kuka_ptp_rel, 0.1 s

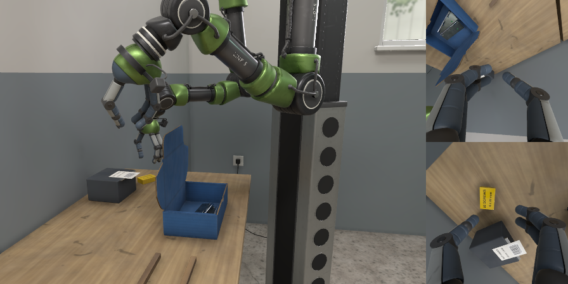R joints -14 -18 109 -40 -77 -105, 383 -221 106, 3 -2 -100, -55 83 -3, 63, tips 0 -41 146, 12 39 147, -12 40 147. L joints 13 -6 129 17 -78 -165, 481 221 305, 15 -40 -91, 96 28 3, 18, tips 0 18 146, 12 -17 147, -12 -17 147. Torso joints 834. Base. Camera 537 850 396, -34 -91 -22, -94 35 0

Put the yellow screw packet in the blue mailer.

R: PTP_REL {A1 0.67, A2 0.24, A3 -0.75, A4 0.12, A5 -0.04, A6 0.81}
R: GRIP(63.7)
L: GRIP(18.2)
